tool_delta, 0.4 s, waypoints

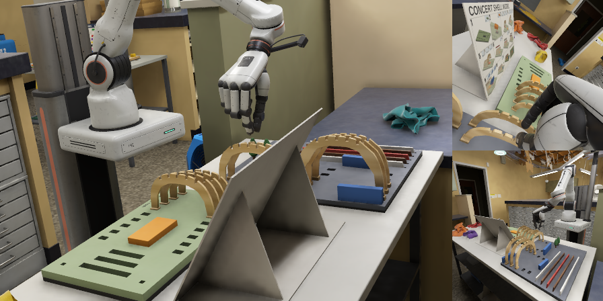R 29 401 1430, -2 100 -7, -59 -7 -81, 0, tips 22 51 176, 23 82 178, 9 62 105, -14 57 94, -30 55 84. Base. Camera 575, -3 31 95, 100 10 0

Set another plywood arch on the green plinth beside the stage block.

R502487510501498500501t500500500i500500500m500500500r500500499l500500499 B500500500
